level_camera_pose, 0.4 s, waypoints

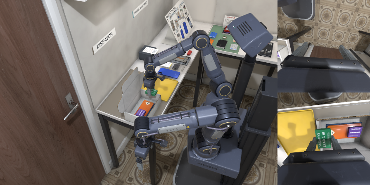R 9 1033 1071, 1 100 0, -46 1 -89, 47. L -35 942 542, 0 100 0, -39 0 -92, 110. Base. Camera 1137, -5 70 72, 100 7 0
R502758518501600500454501411047 L491735385500600500461500408110 B500500500

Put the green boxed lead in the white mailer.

R495759509501600500454500411045
